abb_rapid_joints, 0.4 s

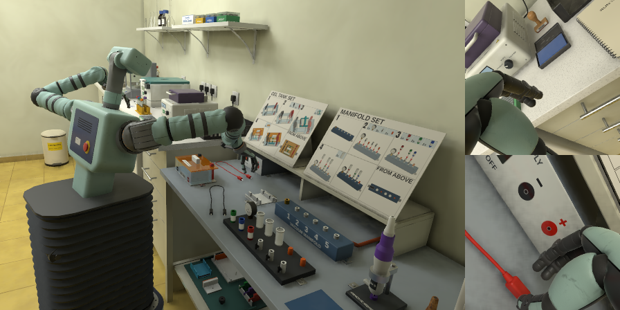R joints 108 61 -108 96 78 -71 103, 626 -247 37, -4 -17 -98, 98 -21 0, 29, tips 13 19 105, 17 60 106, 3 60 105. L joints -55 77 93 126 128 -89 43, 326 456 246, 0 0 -100, -100 0 0, 81, tips 13 10 103, 18 -89 104, 3 -90 105. Torso joints 160. Base. Camera -448 -1243 596, 66 68 -32, 73 -68 5
T_ROB_R: MoveAbsJ [107.9,60.8,-107.9,96.4,78.1,-71.2,102.7], vmax, fine, tool0;
T_ROB_R: g_MoveTo 28.5;
T_ROB_R: Set_thumb [12.6,18.9,104.6];
T_ROB_R: Set_index [17.3,60.1,105.8];
T_ROB_R: Set_middle [2.9,60.0,105.3];
T_ROB_L: MoveAbsJ [-54.8,76.6,93.4,126.4,127.7,-89.3,43.0], vmax, fine, tool0;
T_ROB_L: g_MoveTo 80.6;
T_ROB_L: Set_thumb [12.7,10.3,103.3];
T_ROB_L: Set_index [17.8,-89.0,104.3];
T_ROB_L: Set_middle [3.4,-89.5,105.3];
Set_torso [159.7];
Set_base [0.0,0.0,0.0];

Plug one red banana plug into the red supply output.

T_ROB_R: MoveAbsJ [107.8,60.7,-107.7,96.4,78.2,-70.9,102.7], vmax, fine, tool0;
T_ROB_R: Set_thumb [13.2,18.6,104.2];
T_ROB_R: Set_index [17.2,60.2,105.8];
Set_base [0.0,0.2,0.0];
